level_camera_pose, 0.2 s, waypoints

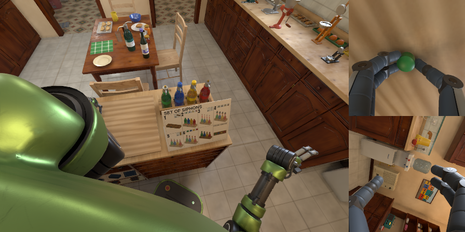R 608 636 164, 94 24 25, 12 -91 41, 80, tips 0 -49 145, 12 47 146, -12 48 146. L -575 857 547, -4 99 -11, 34 11 93, 21, tips 0 20 145, 12 -18 147, -12 -19 146. Base. Camera 885, 0 85 53, 100 0 0
R652659291594524525512409541080t500500500i500500500m500500500 L356714387496599489534511593021t500500500i500500500m500500500 B500500500

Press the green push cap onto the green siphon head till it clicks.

Rt500499500m500501500 L356713387496599489534511593005t500471485i500525489m500522490
